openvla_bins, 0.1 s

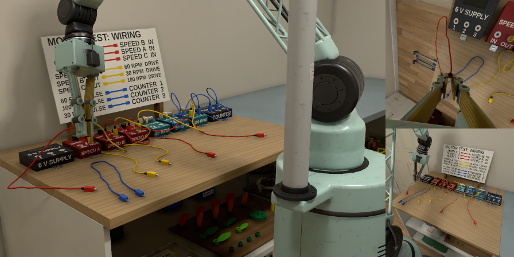R -301 1 1305, 9 99 -13, 55 5 83, 12. Camera 489, -2 -96 -27

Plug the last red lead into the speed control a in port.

126 124 135 134 131 139 0
